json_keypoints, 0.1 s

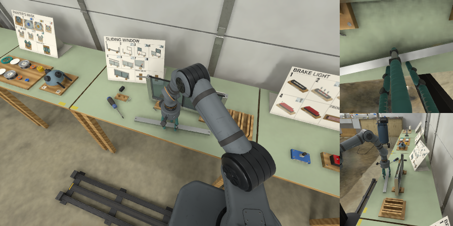R 483 365 24, 1 1 -100, 62 -78 0, 61. Base. Camera 8 193 880, 54 20 -82, 34 -94 0
{"arm": {"points": [482.2, 363.6, 143.9, 457.8, 396.5, 24.0, 508.5, 332.6, 23.8]}, "base": [0.0, 0.0, 0.000]}

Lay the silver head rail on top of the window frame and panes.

{"arm": {"points": [481.7, 363.2, 141.6, 457.5, 396.3, 21.7, 508.1, 332.4, 21.6]}, "base": [0.0, 0.2, 0.000]}
